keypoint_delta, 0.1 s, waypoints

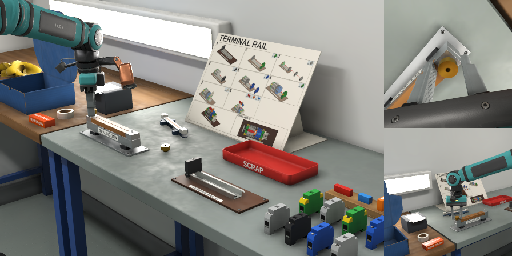R -321 561 1850, 0 100 1, -8 -1 100, 36. Camera 635, -1 32 95, 100 3 0

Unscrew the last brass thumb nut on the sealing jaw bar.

R499500501452500521551500476
